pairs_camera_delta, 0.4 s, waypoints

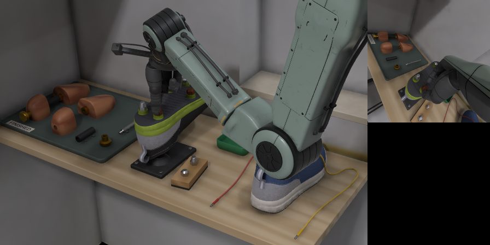R -61 -48 1443, -7 87 50, 11 -49 87, 13, tips 20 33 149, 21 78 150, 8 52 90, -13 48 80. Camera 1647, -4 -87 -49

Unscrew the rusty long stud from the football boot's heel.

position x=+1 y=+13 z=+7 rotation rx=+0.1 ry=+0.0 rz=+0.1 grip=-1 thumb thumb_x=+0 thumb_y=-1 thumb_z=-1 index index_x=+0 index_y=+1 index_z=+0 middle middle_x=+0 middle_y=+0 middle_z=+0 ring ring_x=+0 ring_y=+0 ring_z=+1
